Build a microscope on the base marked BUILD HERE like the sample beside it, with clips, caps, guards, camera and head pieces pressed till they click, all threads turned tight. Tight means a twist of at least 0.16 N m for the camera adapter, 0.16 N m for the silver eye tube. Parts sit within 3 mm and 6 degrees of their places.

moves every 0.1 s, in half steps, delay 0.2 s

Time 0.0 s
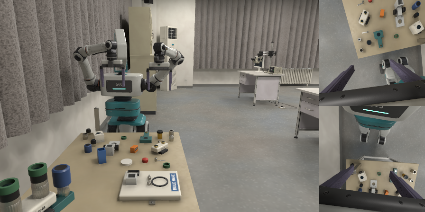C514 R422557625500600500600500494128e359504662 L500561612500600500400500507128e534512677

hold
R500496500 L500496500
R500486500e500486500 L500486500e500486500
R500470500e500468500 L500470500e500470500
R500458500e500458500 L500458500e500458500
R500450500e502456501 L500450500e497456500
R500450500e503458500 L500448500e496456499
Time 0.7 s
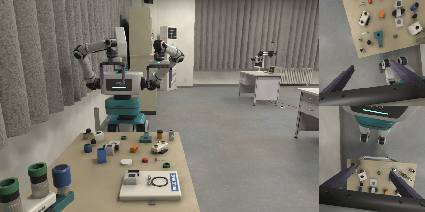C514 R423551625500600500600500493128e359499662 L500555612500600500400500507128e533506677

R500456500e500460500 L500456500e497458500
R500460500e500460500 L500462500e500460500
R500462500e500460500 L500462500e500460500
R500462500e500460500 L500462500e500462500
R500462500e500460500 L500460500e500462500
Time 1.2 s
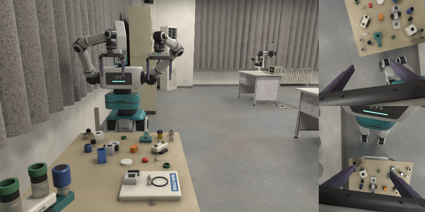C514 R422538625500600500600500494128e360487662 L500542612500600500400500507128e533494677

R500460500e500460500 L500460500e500462500
R500462500e500460500 L500462500e500460500
R500464500e498460499 L500464500e502460501
R500470500e497460497 L500470500e504462501
R500482500e497472497 L500482500e506474499
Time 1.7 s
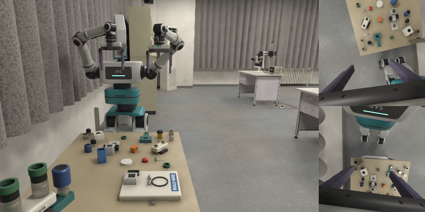C514 R422528625500600500600500494128e359476662 L500532612500600500400500507128e533483677

hold
hold
hold
hold
hold
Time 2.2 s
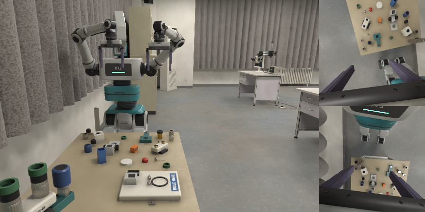C514 R422526625500600500600500493128e359473662 L500530612500600500400500507128e534480677

B500500501
B500500505
B500500512
B500500519
B500500526
L502500501 B500500532
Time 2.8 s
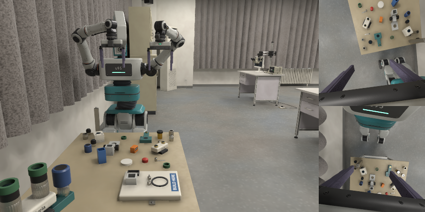C514 R425525625500600500600500496128e360473661 L503529614500600500400500504128e534480679

B500500538
R503500500 B500500544
B500500550
L502500501 B500500555
B500500559
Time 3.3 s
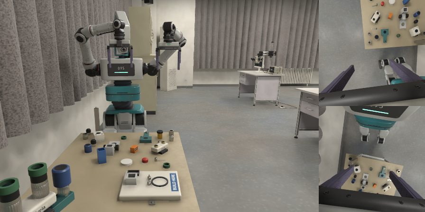C514 R440526626500600500599500512128e371473651 L519529629500600500401500488128e539480699

B500500564
B500500568
B500500572
B500500575
B500500578
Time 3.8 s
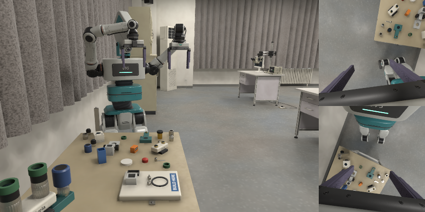C514 R463526633500600500593500537128e389473640 L538530655500600500407500463128e541480728

B500500580
B500500581
B500500582
B500500583
B500500583
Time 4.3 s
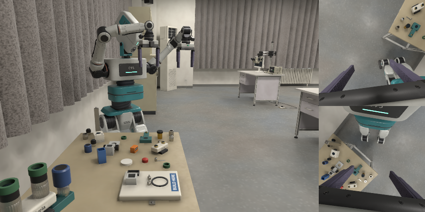C514 R487526649500600500577500564128e415473633 L552530693500600500423500437128e532480763

B500500582
B500500581
B500500580
B500500578
B500500575
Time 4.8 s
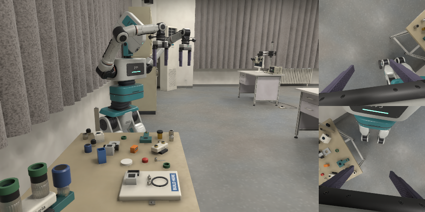C514 R504526669500600500556500583128e437473633 L553530730500600500444500417128e517480789

B500500571
B500500568
B500500564
B500500559
B500500554
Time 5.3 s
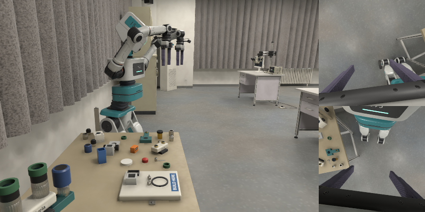C514 R515526695500600500529500596128e464473642 L544529768500600500471500404128e488480816

B500500549
B500500544
B500500538
B500500531
L501500498 B500500525
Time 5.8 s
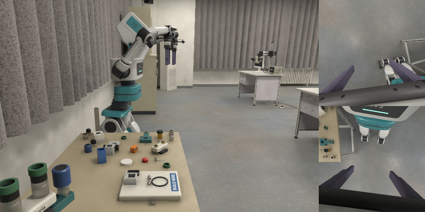C514 R517526712500600500511500599128e477473650 L532529789500600500489500401128e469480826

B500500519
R500500497 B500500512
L501500498 B500500505
B503500501
B509500500
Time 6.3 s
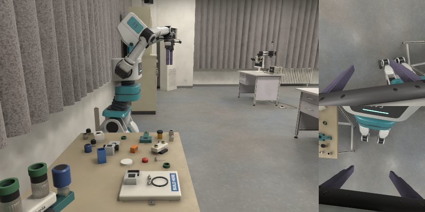C514 R517526718500600500505500600128e481473654 L528529796500600500495500400128e462480828

B517500500
B525500500
B533500500
B540500500
B546500500
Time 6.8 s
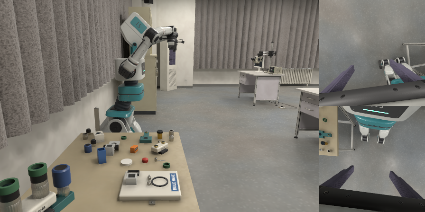C514 R528525717500600500505500600128e492473653 L539529795500600500495500400128e473480827

B551500500
B556500500
B560500501
B564500501
B567500500
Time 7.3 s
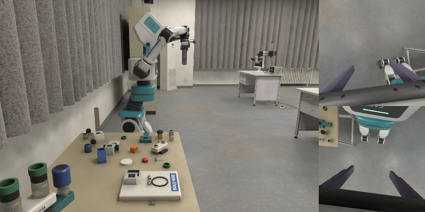C514 R557525716500600500505500600128e521473652 L568529794500600500495500400128e502480826

B569500500
B569500500
B569500500
B569500500
B568500501
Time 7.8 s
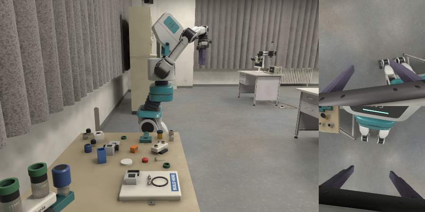C514 R595526714500600500504500600128e559473650 L606529792500600500495500400128e540480824

B565500501
B561500500
B557500500
B553500500
B548500500
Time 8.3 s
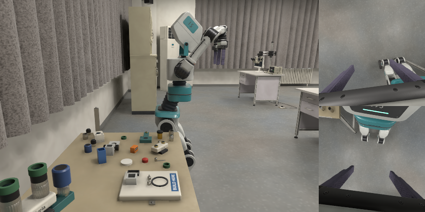C514 R628526713500600500504500600128e588473649 L638530791500600500496500400128e569480823

B541500500
B534500500
R497498500 B527500500
B520500500
B512500500
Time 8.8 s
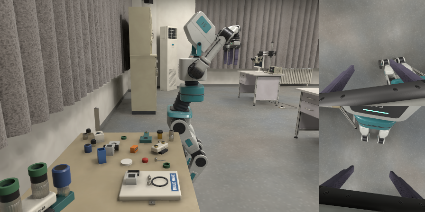C514 R652526712500600500504500600128e616473647 L663530790500600500496500400128e597480822

hold
hold
hold
hold
hold
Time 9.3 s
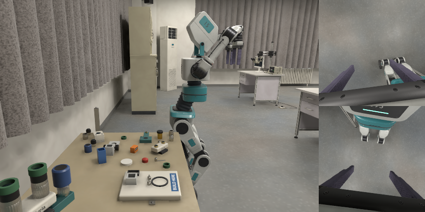C514 R655525712500600500504500600128e619473647 L665529789500600500496500400128e600480822

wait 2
B501500499
B503500496
B506500492
B509500488
B512500484
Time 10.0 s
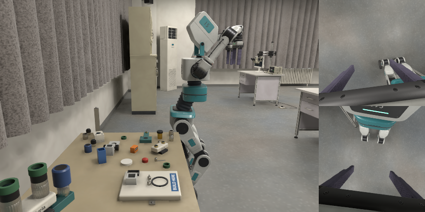C514 R656525711500600500505500600128e619473647 L667529789500600500495500400128e603480821

B515500480
L501500498 B519499476
B522499472
B524499468
B527499464
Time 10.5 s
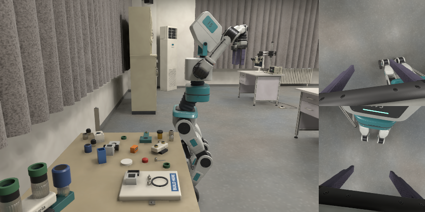C514 R664525703500600500513500599128e623473641 L681529780500600500487500401128e621480816

B530499461
B533499457
B536499454
R500500497 L501500498 B538498450
B541498447
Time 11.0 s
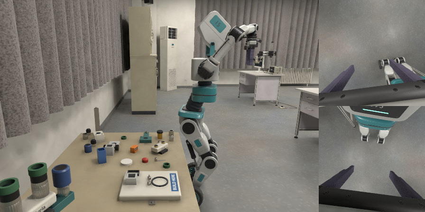C514 R678525686500600500527500596128e628473630 L706529759500600500473500404128e654480804

B543498444
B545498441
B547497437
B550497434
L500500497 B552497432
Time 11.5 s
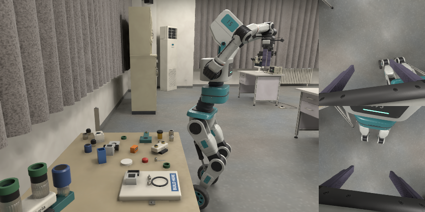C514 R693525658500600500547500588128e633473614 L737529724500600500453500412128e696480777

B554496430
B555496428
B557496426
B558496424
B560496422
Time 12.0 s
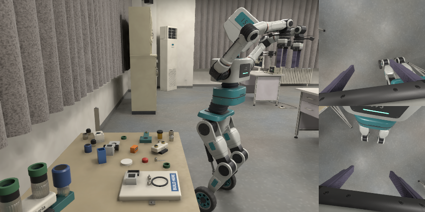C514 R702525624500600500567500574128e634473597 L760530677500600500433500426128e730480743

B561496420
B562495418
L498500499 B563495417
B564495417
R498500499 B564495416
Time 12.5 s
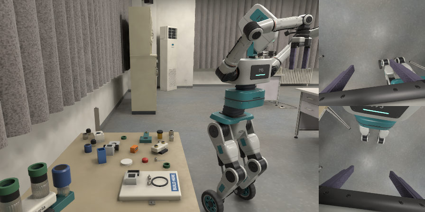C514 R702525574500600500588500548128e627473570 L774530605500600500412500452128e770480671

B565495415
B565495414
B565495414
B565495414
B566495415
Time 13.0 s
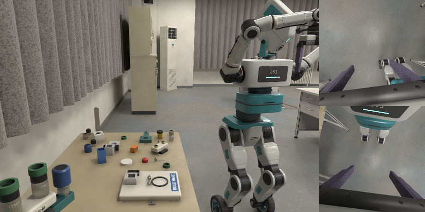C514 R687525533500600500598500520128e616473553 L765530541500600500402500480128e781480613

B565494415
L498500499 B565494415
B564495416
B563496417
B562495418
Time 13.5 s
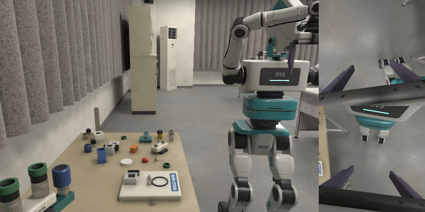C514 R654525491500600500599500484128e592473534 L730530471500600500401500516128e767480525

B562495419
B561496420
B559496422
B558496424
B556496426
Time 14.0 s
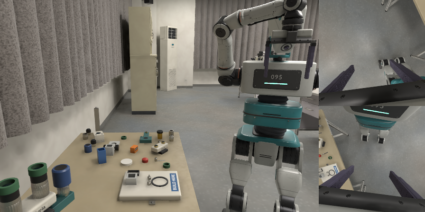C514 R619525468500600500590500457128e574473527 L686530427500600500410500543128e741480475

B554496429
B553497431
B551497433
B549497436
B547497439
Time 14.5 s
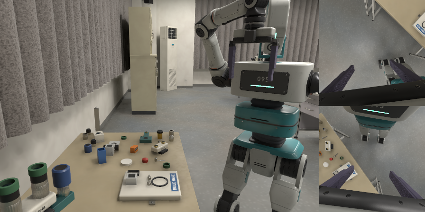C514 R579525456500600500574500433128e553473525 L632530398500600500426500567128e699480429

L502498501 B545498442
B542498445
B539498448
R502500501 B537498451
B535499455
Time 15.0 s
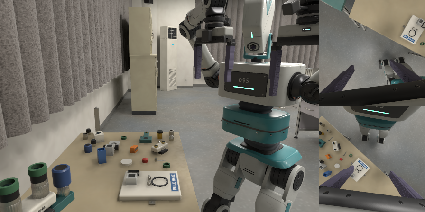C514 R545525455500600500557500418128e535473528 L583530386500600500443500582128e655480400

B532499458
R501500498 B529499462
L502500501 B526499466
B523499469
L503500500 B520500473
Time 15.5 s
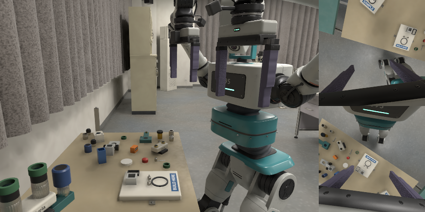C514 R518526460500600500541500409128e521473534 L543529385500600500459500591128e614480385

B517500477
B514500482
B512500486
B509500489
R501500498 L501500498 B505500493
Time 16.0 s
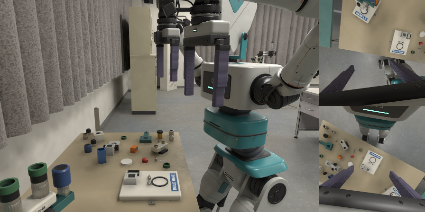C514 R506526464500600500532500405128e515473537 L524530387500600500468500595128e596480381

hold
hold
hold
hold
hold
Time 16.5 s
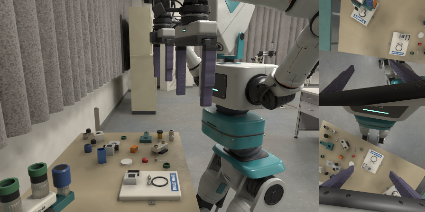C514 R504525464500600500531500405128e515473537 L521529388500600500469500595128e593480381

R496506505500500500460
R487518513500498500460
R466540532500496500460
R447562550500496500500
R434574563500494500460e460528563
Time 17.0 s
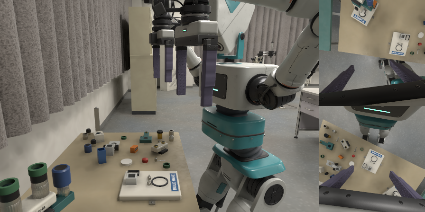C514 R501528466500600500532500405128e512474541 L521530388500600500469500595128e593480381

R428576568500494500476e463532565
R425576571500494500500e464538564
R427578572500492500500e468542559
R427578572500492500500e472542557
R428576570502494501500
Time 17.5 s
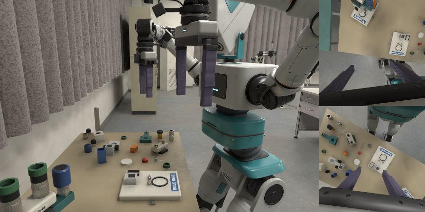C514 R484547483500600500536500407076e503482556 L521530388500600500469500595128e593480381

R428578568502494501500
R431584563502494501500
R445588553500496500500e482544532
R459592539499496502500e485538522
R477592522
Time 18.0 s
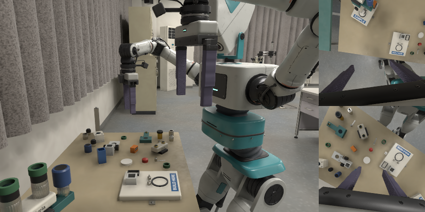C514 R465569502500600500542500409076e496495569 L521530388500600500469500595128e593480381

R491592508
R497594503502500501500
R500594500
R500592500e480554497
R500592500e481556495
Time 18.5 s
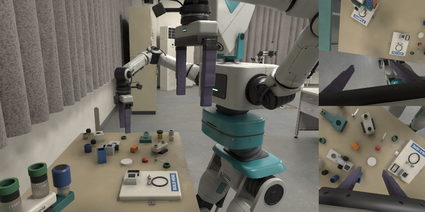C514 R459595507500600500544500410076e491506572 L521530388500600500469500595128e593480381

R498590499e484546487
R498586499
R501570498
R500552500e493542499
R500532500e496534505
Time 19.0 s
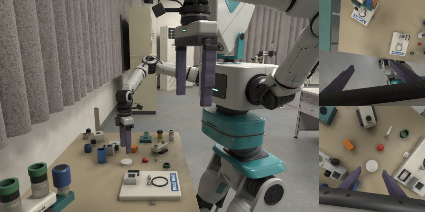C514 R459623507500600500544500410076e486522568 L521530388500600500469500595128e593480381

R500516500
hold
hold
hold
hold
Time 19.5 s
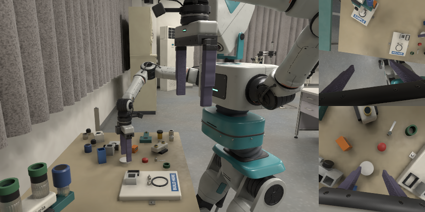C514 R459629507500600500544500410076e485526568 L521530388500600500469500595128e593480381

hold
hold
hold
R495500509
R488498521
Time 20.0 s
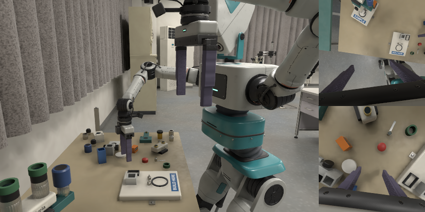C514 R459629507500600500544500410076e485526568 L521530388500600500469500595128e593480381

R475498547
R463498568
R461500574
R466502568
R476500545
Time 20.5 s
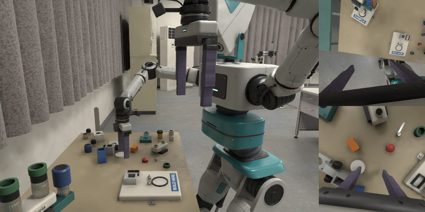C514 R453628519500600500544500410076e488527578 L521530388500600500469500595128e593480381

R488500521
R497500507
hold
R500500500
hold
